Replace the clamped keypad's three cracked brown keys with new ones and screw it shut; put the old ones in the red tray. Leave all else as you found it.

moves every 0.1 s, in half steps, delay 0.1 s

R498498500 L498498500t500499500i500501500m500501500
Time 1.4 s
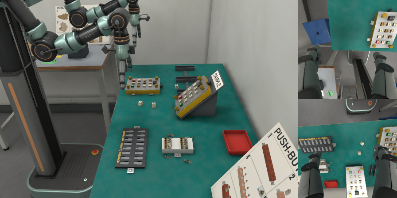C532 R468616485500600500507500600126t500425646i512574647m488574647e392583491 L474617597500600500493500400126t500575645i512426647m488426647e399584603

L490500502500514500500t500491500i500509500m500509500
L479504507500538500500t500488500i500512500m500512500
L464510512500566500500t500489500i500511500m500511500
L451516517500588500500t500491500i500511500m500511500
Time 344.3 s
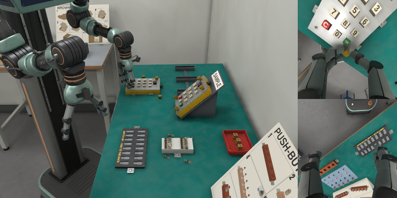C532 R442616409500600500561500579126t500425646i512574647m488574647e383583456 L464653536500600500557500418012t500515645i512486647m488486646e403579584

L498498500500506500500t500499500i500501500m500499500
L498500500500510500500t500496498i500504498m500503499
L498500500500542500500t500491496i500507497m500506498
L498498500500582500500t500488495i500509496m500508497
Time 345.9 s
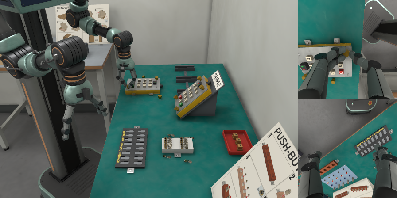C532 R442616409500600500561500579126t500425646i512574647m488574647e383582456 L463653536500600500407500536006t500512645i512489646m488488646e402578585

L500498502500612498500
L500498502500612498500
L500498502500594500500
L500498500500574500500
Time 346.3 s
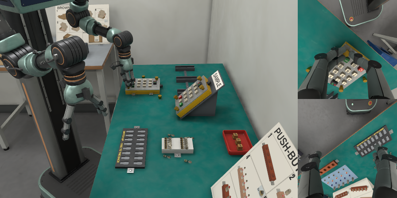C532 R442616409500600500561500579126t500425646i512574647m488574647e383582456 L463653537500600500454500589006t500512645i512489646m488488646e402578585

L500500500500562500500
L500498500500558500500
L500498500500554500500
L500498500500554500500
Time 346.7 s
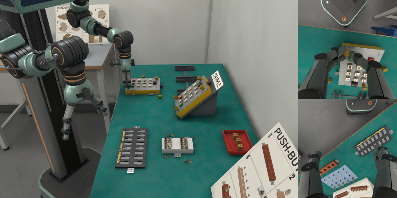C532 R442616409500600500561500579126t500425646i512574647m488574647e383582456 L463653537500600500503500600006t500512645i512489646m488488646e403578586

L500498500500556498500
L500498500500556498500
L500498500500556500500
L500500500500554500500
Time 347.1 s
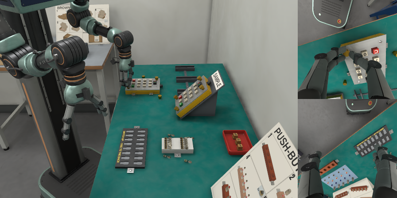C532 R442616409500600500561500579126t500425646i512574647m488574647e383582456 L464653537500600500543500590006t500512645i512489646m488488646e403578586

L500498500500554500500
L500498500500556500500
L498500500500556500500
L498500500500556498500
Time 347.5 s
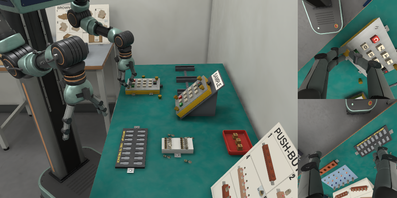C532 R442616409500600500561500579126t500425646i512574647m488574647e383582456 L464653536500600500576500565006t500512645i512489646m488488646e404579586

L498498500500556498500
L498498500500488500500
hold
hold
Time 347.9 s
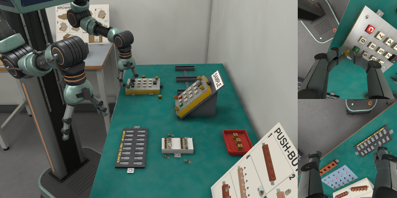C532 R442616409500600500561500579126t500425646i512574647m488574647e383582456 L464653536500600500588500547005t500512645i512489646m488489646e403579586

Lt500494498i500504498m500504499
Lt500496499i500503499m500502500
Li500502499
Lt500499499i500500499m500500499
Lt500504500i500495500m500496500
Lt500508500i500492500m500493500
Lt500508501i500492501m500493501
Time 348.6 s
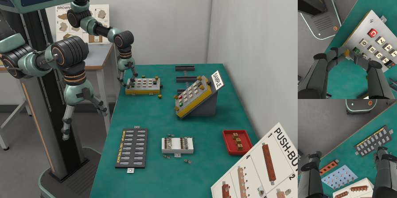C532 R442616409500600500561500579126t500425646i512574647m488574647e383582456 L464653536500600500585500552010t500514645i512487646m488486646e403579586

Li500493501
Lt500502500i500498500m500498500
hold
hold
L498496502
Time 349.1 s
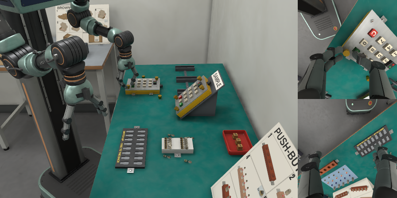C532 R442616409500600500561500579126t500425646i512574647m488574647e383583456 L464653536500600500585500552022t500520645i512481646m488481646e403579585

L498492502
L498488500
L500484500500498500500
L505484497500486500500
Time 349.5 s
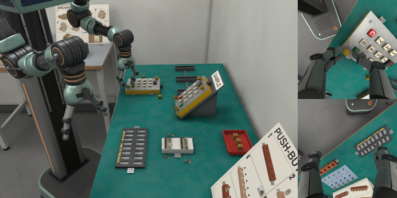C532 R442616409500600500561500579126t500425646i512574647m488574647e383583456 L464651536500600500585500552022t500520645i512481646m488481646e403578586

L513488495500470500500
L526494488500448500500
L537498484500428500500
L547498479500410500500
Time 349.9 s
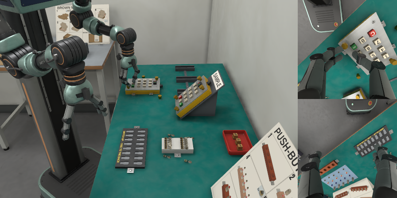C532 R442616409500600500561500579126t500425646i512574647m488574647e383582456 L470650534500600500560500580022t500520645i512481646m488481646e409581584

L554498476500396500500
L558498475500390500500
L556498475500390500500
L554498476498390500500
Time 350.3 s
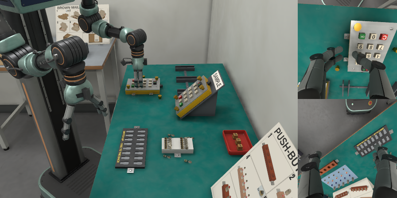C532 R442616409500600500561500579126t500425646i512574647m488574647e383583456 L480650529500600500496500600022t500520645i512481646m488481646e418584580

L556498475498390500500
L554498476500392500500
L554498476500390500500
L552498476500398500500
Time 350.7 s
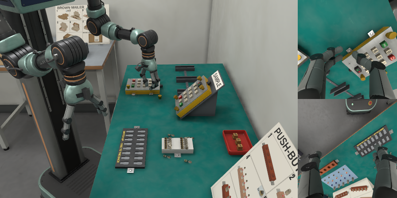C532 R442616409500600500561500579126t500425646i512574647m488574647e382583456 L493650524499600500424500565022t500520645i512481646m488481646e429586574

L547496479500410500500
L534496486500430498500
L521498491500454498500
L509498496500478498500
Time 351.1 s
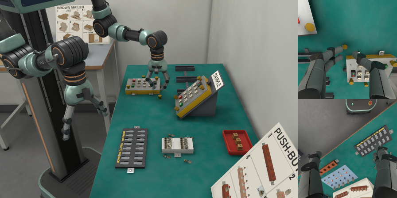C532 R442616409500600500561500579126t500425646i512574647m488574647e382583456 L502650520500600500401500510022t500520645i512481646m488481646e438586569

L502498500500494500500
hold
L498498500
hold
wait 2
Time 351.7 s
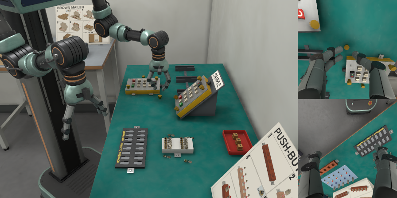C532 R442616409500600500561500579126t500425646i512574647m488574647e382583456 L503650519500600500400500504022t500520645i512481646m488481646e440586568

L496520501
L498540500
L498544500500498498500
L498536498
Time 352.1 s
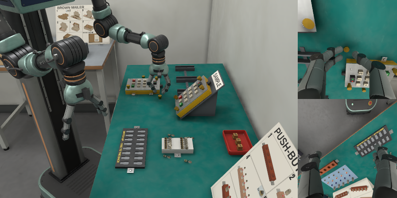C532 R442616409500600500561500579126t500425646i512574647m488574647e382583456 L503655519500600500400500504022t500520645i512481646m488481646e440586567

L498526498500500500500
L500514500
L498508500
L498504500
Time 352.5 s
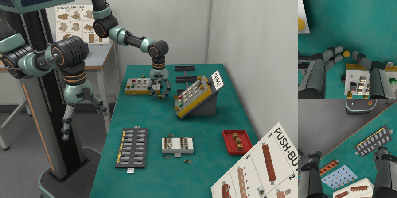C532 R442616409500600500561500579126t500425646i512574647m488574647e382583456 L503661519500600500400500504022t500520645i512481646m488481646e440586565

hold
L498498502
hold
hold
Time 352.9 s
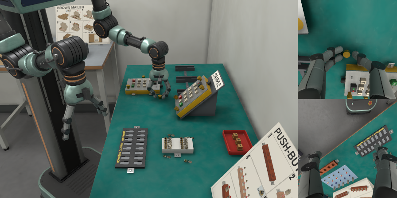C532 R442616409500600500561500579126t500425646i512574647m488574647e382583456 L503661519500600500400500504022t500520645i512481646m488481646e440586565

Lt500496500i500504500m500504500
hold
Lt500496500i500504500m500504500
Lt500496500i500505500m500505500
Lt500496500i500505500
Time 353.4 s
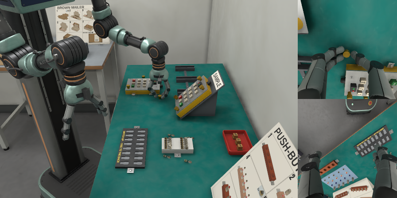C532 R442616409500600500561500579126t500425646i512574647m488574647e382583456 L503661519500600500400500504015t500516645i512485646m488484646e440586565

Lt500496500m500505500
Lt500501500i500505500m500505500
Lt500497499i500502499m500502499
Lt500493497i500505498m500504498
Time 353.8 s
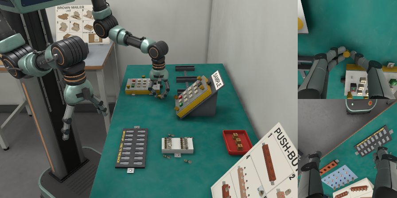C532 R442616409500600500561500579126t500425646i512574647m488574647e382583456 L503661519500600500400500504010t500515646i512488647m488488647e440586565

Lt500488495i500506497m500506497
Li500507497
L498494500i500508497m500508497
L498490500500496500500
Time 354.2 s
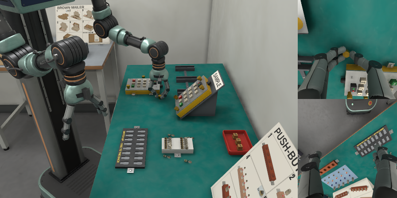C532 R442616409500600500561500579126t500425646i512574647m488574647e382583456 L503661519500600500400500504008t500513645i512488646m488488646e440586565

L498484500500478500500
L498478500500458500500
L500468500500432500500
L498464500500414500500
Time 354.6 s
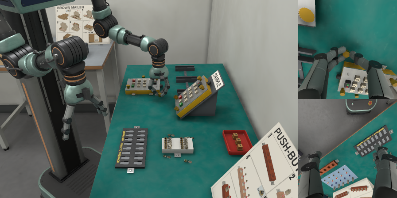C532 R442616409500600500561500579126t500425646i512574647m488574647e382583456 L503657519500600500402500481008t500513645i512488646m488488646e439586566

L497466507500404500500
L496472517500396500500
L494482530500394500500
L492492537500396500500
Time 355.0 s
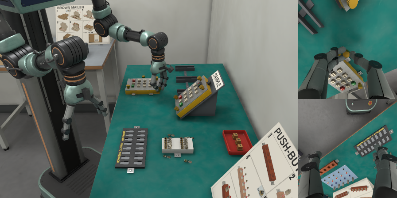C532 R442616409500600500561500579126t500425646i512574647m488574647e382583456 L502651523500600500448500414008t500513645i512488646m488488646e439586571

L491496541500394500500
L491498541500394500500
L490498539500402500500
L491498535500416500500
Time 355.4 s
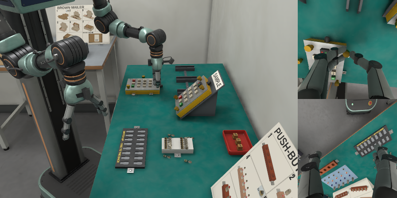C532 R442616409500600500561500579126t500425646i512574647m488574647e382583456 L501651531500600500522500403008t500513645i512488646m488488646e438584581

L493498526500434500500
L496498519500454500500
L498498509500476500500
hold
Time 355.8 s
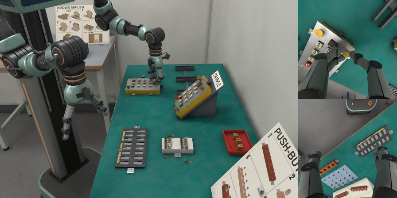C532 R442616409500600500561500579126t500425646i512574647m488574647e382583456 L500651536500600500555500416008t500513645i512488646m488488646e438582585

hold
hold
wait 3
L496504501
L496508501
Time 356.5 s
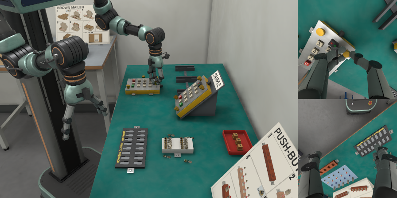C532 R442616409500600500561500579126t500425646i512574647m488574647e382583456 L500651535500600500556500417008t500513645i512488646m488488646e438582585

L496508501
L498506500
L498504500
L498504500
